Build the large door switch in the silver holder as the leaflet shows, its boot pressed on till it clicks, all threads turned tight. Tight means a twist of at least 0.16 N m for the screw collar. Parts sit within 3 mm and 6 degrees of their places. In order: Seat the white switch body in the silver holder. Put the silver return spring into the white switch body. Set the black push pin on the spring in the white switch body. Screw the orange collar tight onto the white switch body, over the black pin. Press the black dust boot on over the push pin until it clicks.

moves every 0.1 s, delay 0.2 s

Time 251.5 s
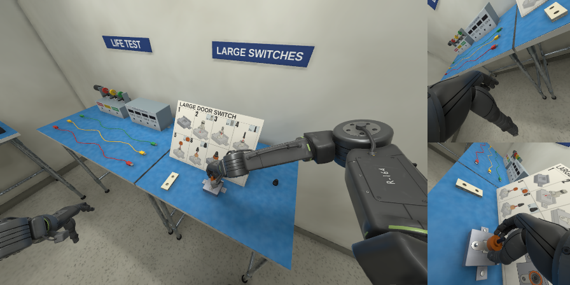C541 R499628338500600501442499582033t512517604i520562606m505561605r492534552l482533547e581556307 L387633297500600499517499402081t513510603i518411604m503410605r489410602l476412586e369544215 E490540

Rl500500501
Rr500500502l500500501
Rl500500501
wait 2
Rt500504500i500495500m500496500
R499502498t500505500i500494500m500495500
R499502498499500499500t500505500i500494500m500495500
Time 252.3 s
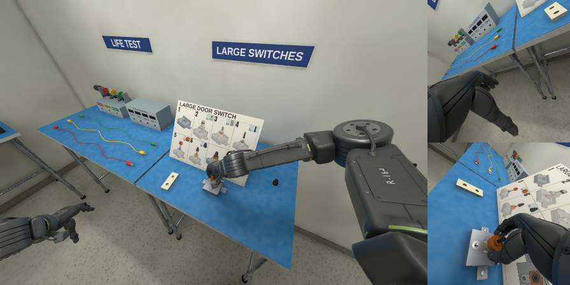C541 R499628338500600501442499582033t513517604i520562606m505561605r492534555l482533550e581556307 L387633297500600499517499402081t513510603i518411604m503410605r489410602l476412586e369544215 E490540

Rt500501500i500498500m500499500
Rt501514496i499493498m500494497r500500499l500500499
R500502498t503526491i498487496m500488495r500500497l500500498
R500502498500502500500t504532487i498484494m500485493l501500498
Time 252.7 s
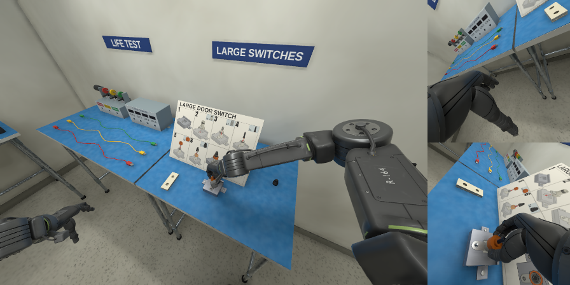C541 R499628338500600500442500582027t513519605i520558606m505558606r492534555l482533550e581556307 L387633297500600499517499402081t513510603i518411604m503410605r489410602l476412586e369544215 E490540

R499501498500508500500l501501498
R499501498500514500500i497483494m499484493r500500498l501501498
R499501498500518500500r500500498
R499501498500520500500m499484494r500500498l500500498
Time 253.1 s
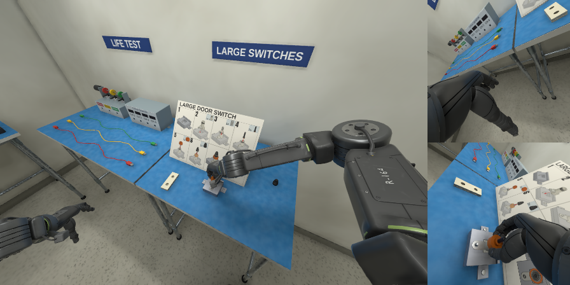C541 R500628338500600500447500585023t513522604i521557605m506557605r492534552l483533547e581556307 L387633297500600499517499402081t513510603i518411604m503410605r489410602l476412586e369544215 E490540

R500501499501521499500
R500502499501519499500t508531487r500500498l500500498
hold
R500502499500506500500
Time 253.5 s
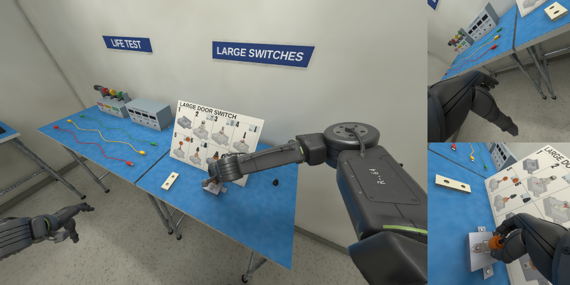C541 R500628338500600500468500595022t508522604i520556605m504558605r492534550l482533545e578559309 L387633297500600500517499402081t513510603i518411604m503410605r489410602l476412586e369544215 E490540

Rt513531487i498485495m500483493r500501499l500501499
hold
hold
R500501498t509521493i497490497m499488496
